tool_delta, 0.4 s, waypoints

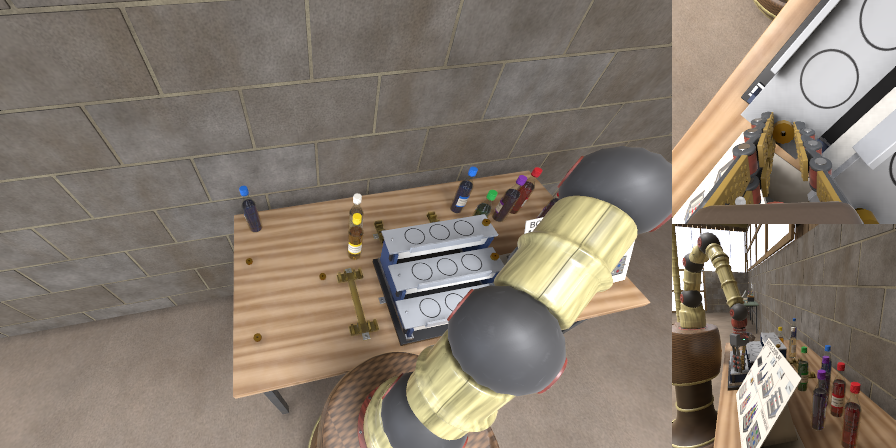R 525 866 442, 0 100 0, -83 0 56, 22. Base. Camera 1716, 0 77 63, 100 0 0

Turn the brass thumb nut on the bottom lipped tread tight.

R500501499500500500512 B500501500
